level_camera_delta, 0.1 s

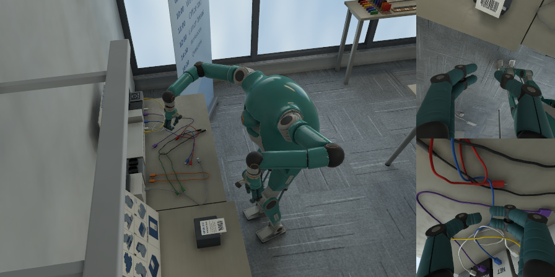R -285 1499 1699, 0 100 4, -56 3 -83, 12, tips 0 -15 129, 12 14 131, -12 14 131. L 127 1326 1029, -3 100 4, -40 -5 92, 30, tips 0 24 145, 12 -23 146, -12 -23 146. Base. Camera 2312, -3 69 73, 100 5 0

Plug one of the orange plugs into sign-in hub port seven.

R500513493500499500499t500501499i500500500m500500500 L500500500500500500499t500500500i500500500m500499500 B500500500
